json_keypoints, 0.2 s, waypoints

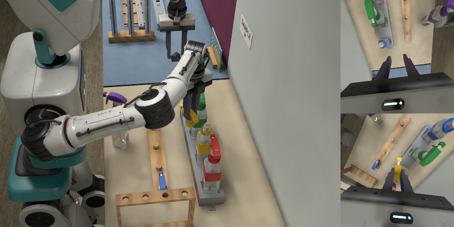R 492 -4 275, 0 0 -100, 89 47 0, 20. L 480 279 328, 0 0 -100, -100 1 0, 44. Base. Camera 268 -1012 1241, 11 72 -68, 99 -13 2
{"right": {"points": [492.6, -4.0, 395.0, 474.3, -12.9, 275.1, 509.8, 5.7, 274.9]}, "left": {"points": [479.6, 279.4, 448.1, 448.3, 279.5, 328.0, 511.9, 279.2, 328.2]}, "base": [0.0, 0.0, 0.000]}

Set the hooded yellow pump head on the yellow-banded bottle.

{"right": {"points": [516.9, -23.7, 426.9, 504.0, -32.3, 306.9, 529.0, -15.3, 306.8]}, "left": {"points": [479.7, 279.5, 448.3, 448.4, 279.6, 328.2, 512.0, 279.3, 328.4]}, "base": [-0.1, 0.0, 0.000]}
